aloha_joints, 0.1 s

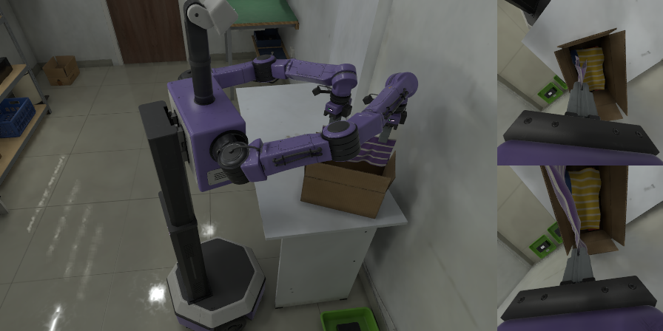R joints 111 29 72 60 71 115 -149, 627 -232 375, -1 -1 -100, 66 75 -1, 2. L joints 98 -8 101 60 47 128 136, 493 -116 375, -1 0 -100, 92 39 -1, 2. Torso joints 800. Base. Camera -167 -905 1102, 28 68 -68, 92 -38 -1
[1.714, -0.137, 1.756, 1.045, 0.819, 2.237, 2.368, 0.03, 1.942, 0.510, 1.261, 1.040, 1.239, 2.012, -2.594, 0.02, 0.800, 0.000, 0.000, 0.000]

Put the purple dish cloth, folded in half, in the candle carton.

[1.617, -0.108, 1.737, 1.128, 0.823, 2.144, 2.282, 0.05, 1.874, 0.566, 1.267, 1.134, 1.229, 1.920, -2.510, 0.02, 0.800, 0.000, 0.000, 0.000]
